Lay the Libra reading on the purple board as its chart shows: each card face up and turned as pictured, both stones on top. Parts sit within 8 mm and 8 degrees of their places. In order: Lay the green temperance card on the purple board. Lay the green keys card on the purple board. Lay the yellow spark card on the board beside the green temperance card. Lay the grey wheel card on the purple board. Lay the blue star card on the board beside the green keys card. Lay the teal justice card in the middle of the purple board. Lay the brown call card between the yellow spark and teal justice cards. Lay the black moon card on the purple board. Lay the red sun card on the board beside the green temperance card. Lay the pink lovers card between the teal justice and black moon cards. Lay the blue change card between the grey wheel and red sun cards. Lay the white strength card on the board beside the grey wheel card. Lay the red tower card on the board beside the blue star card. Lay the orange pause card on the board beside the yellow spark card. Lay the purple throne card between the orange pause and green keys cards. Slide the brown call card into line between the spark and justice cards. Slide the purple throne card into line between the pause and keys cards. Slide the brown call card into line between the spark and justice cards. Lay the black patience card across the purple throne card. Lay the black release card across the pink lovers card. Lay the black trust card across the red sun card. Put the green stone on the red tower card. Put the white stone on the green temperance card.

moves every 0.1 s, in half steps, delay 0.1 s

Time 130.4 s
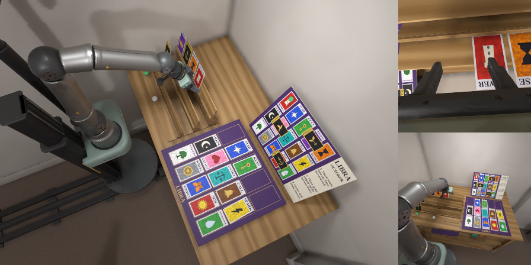C567 R491715408551583521461500592072e384633363

R512498565507500487500
R518512540502500495500
R518520518
R512514505
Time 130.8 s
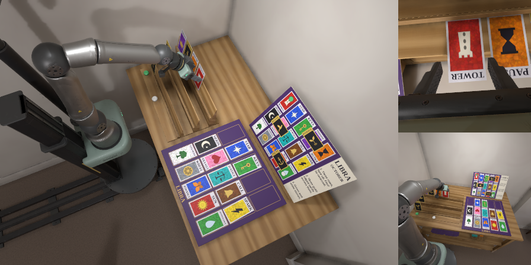C567 R494716418556579523461500592072e386633367

hold
R499500498
hold
hold
R503504501
